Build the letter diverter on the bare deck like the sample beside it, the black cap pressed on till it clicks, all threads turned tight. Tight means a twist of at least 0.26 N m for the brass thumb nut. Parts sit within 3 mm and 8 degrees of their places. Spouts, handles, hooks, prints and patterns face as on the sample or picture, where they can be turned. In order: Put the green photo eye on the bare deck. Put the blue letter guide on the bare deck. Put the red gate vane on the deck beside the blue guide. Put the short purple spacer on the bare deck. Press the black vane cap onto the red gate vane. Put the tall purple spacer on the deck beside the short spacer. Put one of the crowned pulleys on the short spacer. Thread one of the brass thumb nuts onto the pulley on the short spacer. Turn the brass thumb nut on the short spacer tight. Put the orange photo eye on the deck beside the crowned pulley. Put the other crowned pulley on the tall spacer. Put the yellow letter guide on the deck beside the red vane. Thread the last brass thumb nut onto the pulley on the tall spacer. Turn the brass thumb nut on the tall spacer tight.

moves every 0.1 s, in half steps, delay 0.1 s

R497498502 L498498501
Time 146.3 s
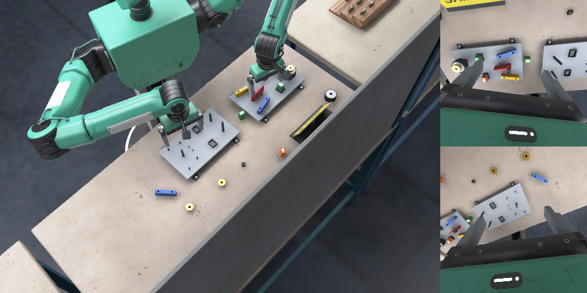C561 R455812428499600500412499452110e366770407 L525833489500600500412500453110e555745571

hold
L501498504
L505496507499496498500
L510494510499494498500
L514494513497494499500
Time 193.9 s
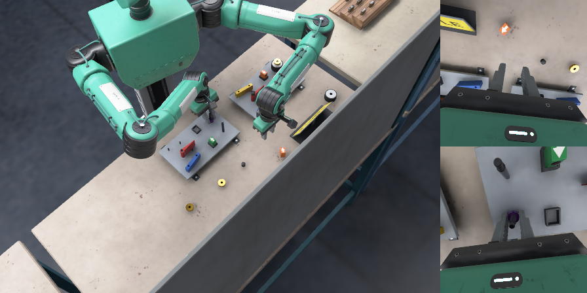C561 R471883486518597482430500429020e424795419 L525857454500600500428500430030e572811533

R501502497
hold
R498504497
hold
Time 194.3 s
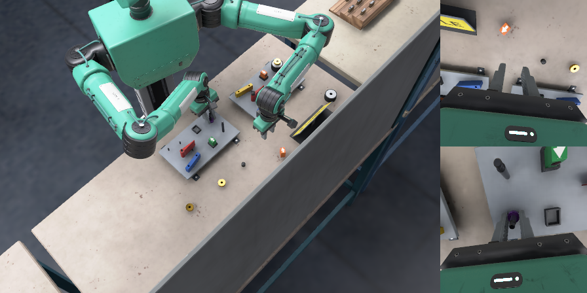C561 R471883486518597482430500429020e423795419 L526857454500600500428500430030e572811533

R497504495
R494504495
R493504497
R493504500
hold
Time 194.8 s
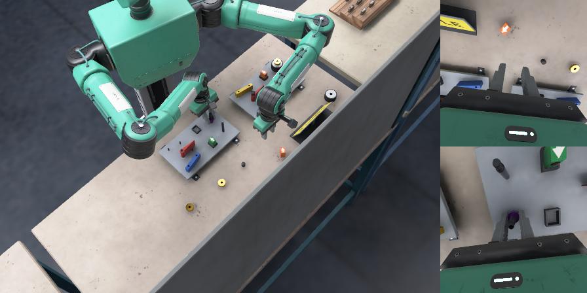C561 R471883486519597482430500429020e423795419 L526857454500600500428500430030e572811533

R491504501
R491504504
R492504506
hold
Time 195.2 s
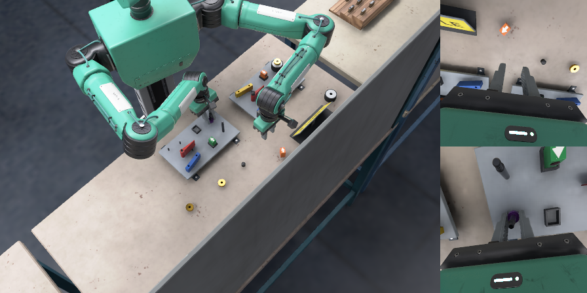C561 R471883486519596482430500429020e423795419 L526857454500600500428500430030e572811533

R493504507
R494504509
R497504507
R498502504
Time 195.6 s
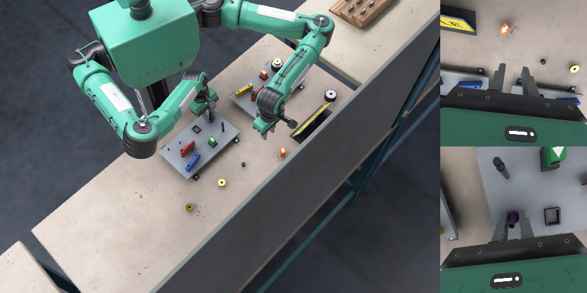C561 R471883486519596481429500429020e424795419 L525857453500600500428500430030e572811533

R500502500
R502502499
R502504496
hold
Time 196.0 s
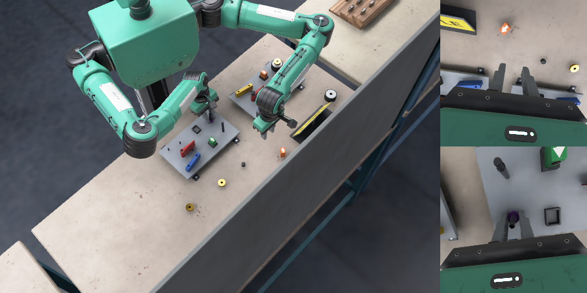C561 R471883486518597482430500429020e423795419 L525857454500600500428500430030e572811533

R499504496502502499500
hold
R501504497
R503504498
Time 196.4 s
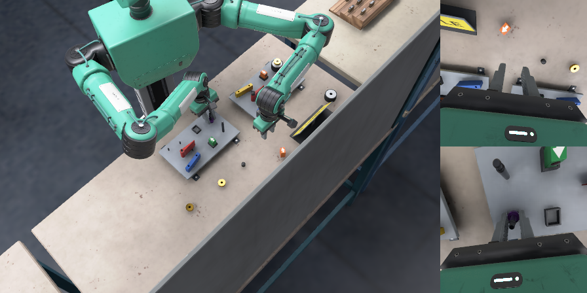C561 R471883486518597482429500429020e423795419 L525857454500600500428500430030e572811533

hold
R504504495
R508504494
hold
R498500501500500500500
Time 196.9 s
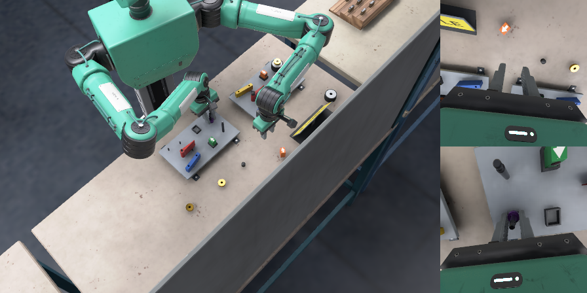C561 R471883486517597483429500429020e423795419 L525857454500600500428500430030e572811533

hold
hold
R499500498
hold
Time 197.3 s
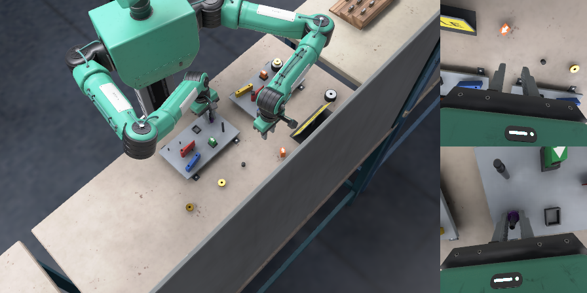C561 R471883486517597483429500429020e423795419 L525857454500600500428500430030e572811533

hold
R500498500499500498500
R500498500499500496500
hold
R498498501499500498500
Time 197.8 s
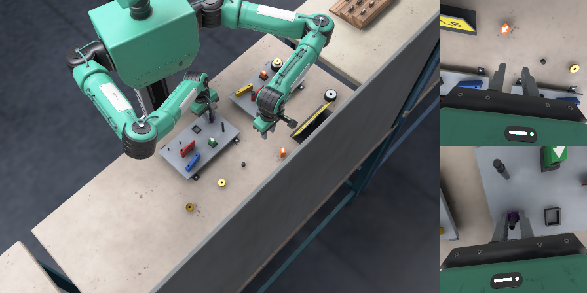C561 R471883486519597483429501429020e423795419 L525857454500600500428500430030e572811533

hold
hold
R498498501500500500510
hold
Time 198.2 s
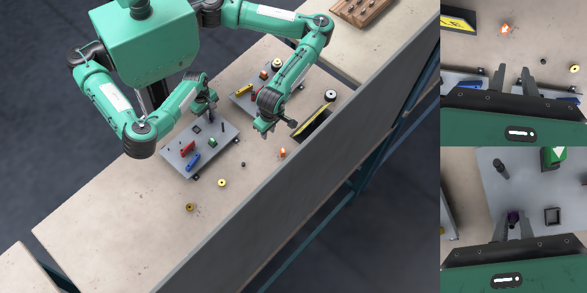C561 R471883486519597482429500429020e423795419 L526857454500600500428500430030e572811533

hold
R497500499
R497488499
R497464499
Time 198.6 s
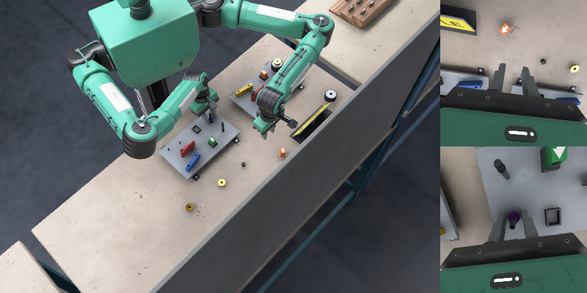C561 R472882486518597482429501429030e423794419 L526857454500600500428500430030e572811533

R496440498
R498422490
R500424468499502498505
R503444437499508498500
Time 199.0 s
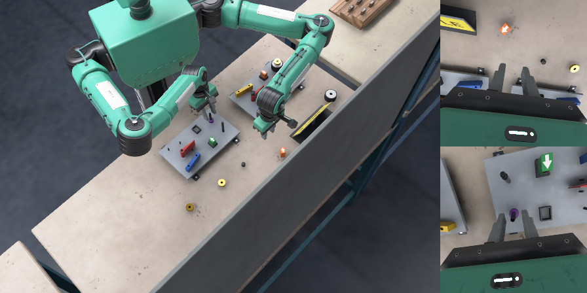C561 R472867483519597482429501430035e417785417 L526857454500600500428500430030e572811533

R507468412500512500500
R508492399500512500500
R509506397500512500500
R508510399500512500500
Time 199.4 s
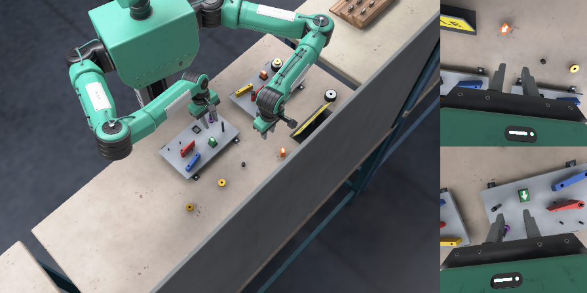C561 R474864464517597481424501435035e402783409 L525857454500600500428500430030e572811533

R510510398499512498500e446510479
R510510398499512498500e455506485
R510508398497512499500
R507508398497514499500
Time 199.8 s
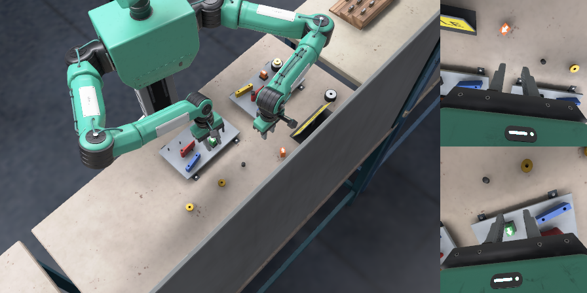C561 R476866442516597479418501443035e392785406 L525857454500600500428500430030e572811534

R507508398499514498500
R508508399499512498500
R508508399499512498500 L491502497
R509510397500512500500 L475514488
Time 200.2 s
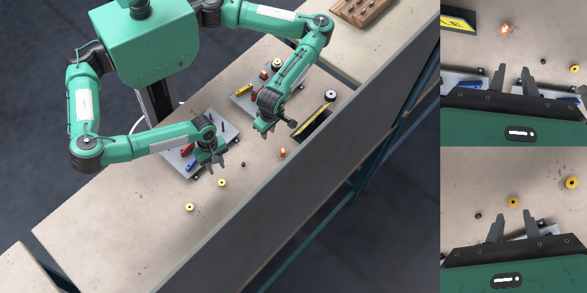C561 R479869416513596477412501452035e386789404 L525858453500600500428500430030e572811533

R509510397500512500500 L458526478
R508508399497512499500 L448534470
R507508398497512499500 L438542467
R510508398499512498500e513518501 L433544463
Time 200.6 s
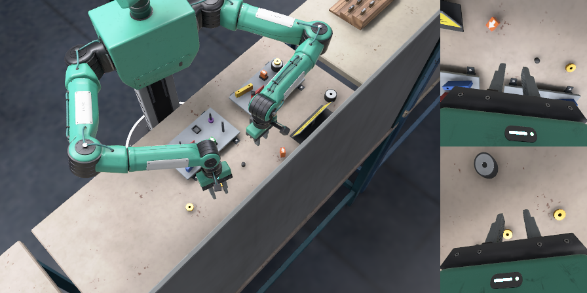C561 R481872393511596475408500461035e385793403 L514865447500600500428500430030e568815523

R510508398499512498500e521518502 L434544465
R509508401497512499500 L442542469
R509508404497512499500 L454538476
R508510414499512498500 L470532484
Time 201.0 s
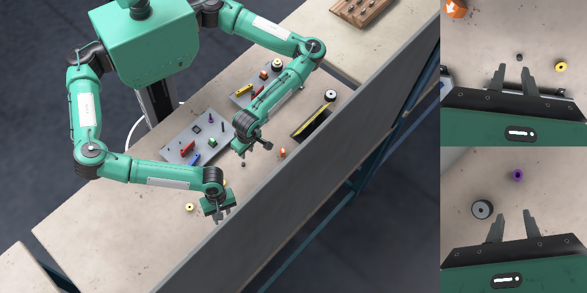C561 R483874373509596474405500468035e390797404 L503874441500600501428500430030e561821511

R507514429499510498500 L483524493
R504518453
R503516476497502499500 L497500502
R502506492
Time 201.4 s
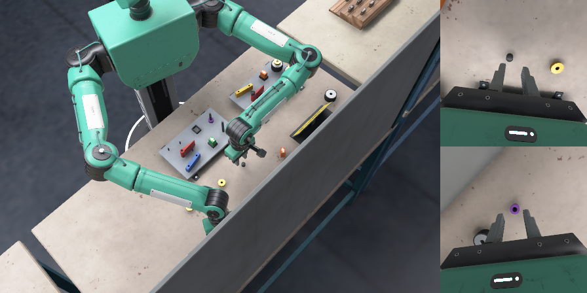C561 R484878359508596474403500474035e395802405 L500879439500600500428500430030e560823509

L498498501
R498498501500500500500
hold
hold
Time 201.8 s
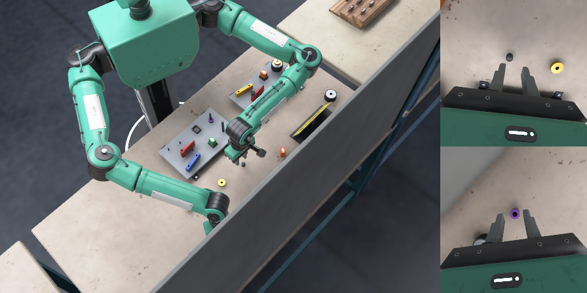C561 R485878358507596473403500474035e395802405 L500879439500600500428500430030e560823509

hold
hold
R499496506
hold
hold
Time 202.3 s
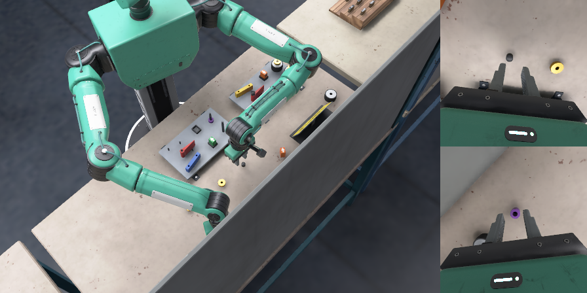C561 R485878359507596473403500474035e395802405 L500879439500600500428500430030e560823509

hold
R498498501 L504514502
L511530505e503508508
L511538505
L508540504501500502500
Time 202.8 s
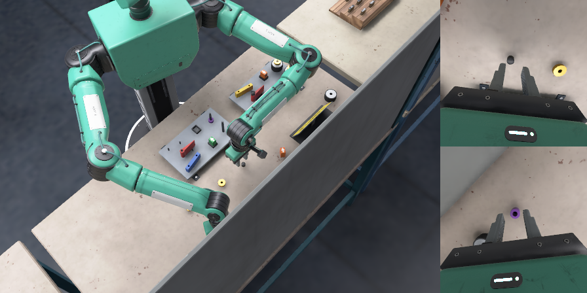C561 R485878358507596473403500474035e395802405 L502884439500600500428500430030e560824511

L503536505
L501526502
L498514501
hold
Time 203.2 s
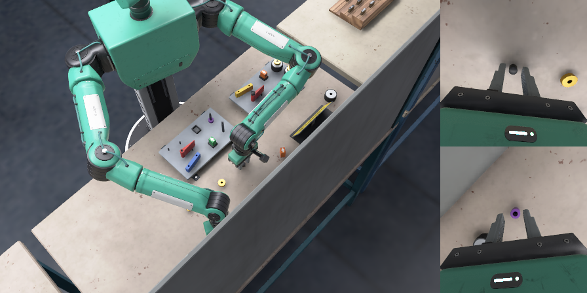C561 R485878358507596473403500474035e395802405 L503891439499600501428500430030e560828512

hold
L498498501500500500470
hold
hold
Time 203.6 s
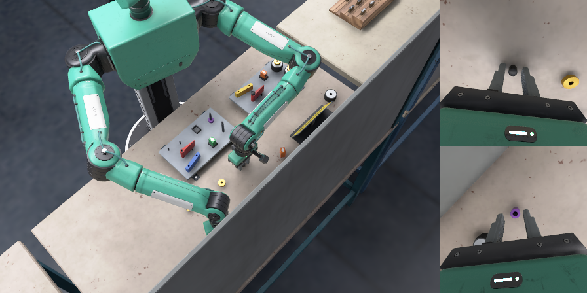C561 R485878358507596473403500474035e395802405 L503891439499600501428500430015e560828512

hold
hold
hold
L497474502
L491452504499502498500
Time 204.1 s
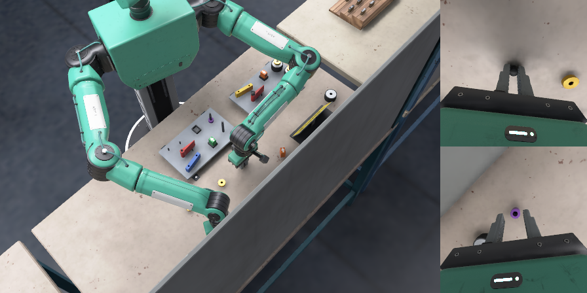C561 R485878358507596473403500474035e395802405 L502889439499600501428500430014e560827512

L475446505499514498500
L456452506500530500500
L439460511500548500500e483480465
L428468511500562500500e480478460
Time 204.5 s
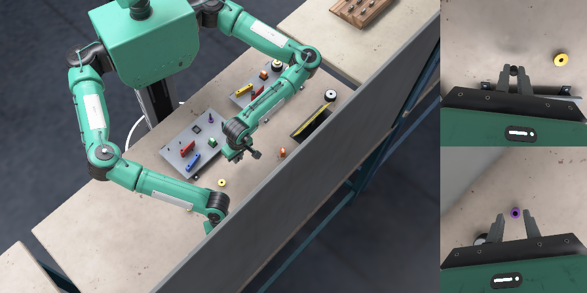C561 R485878358507596473403500474035e395802405 L494878441499600500415500448014e559822507

L421472513500566500500
L415472515501566502500
L414474516501566502500
L414474513500568500500
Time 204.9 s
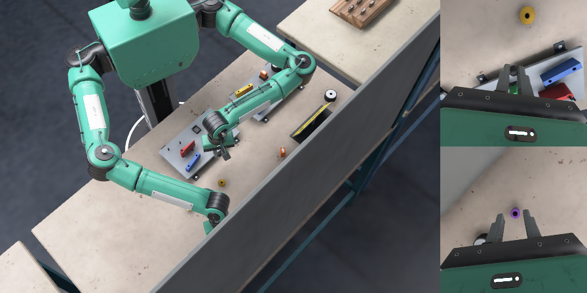C561 R485878358507596473403500474035e395802405 L476873444499600501400499496014e552819497

L414474513500566500500
L415476515500566500500
L420476514500566500500
L427478514500562500500e453484457
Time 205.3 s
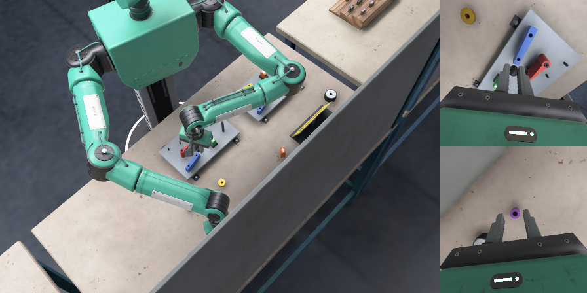C561 R485878358507596473403500474035e395802405 L455867446500600501414500552014e541817485

L442484511498554501500e460486467
L457494508501542502500e472494478
L466504507501524502500
L475510505
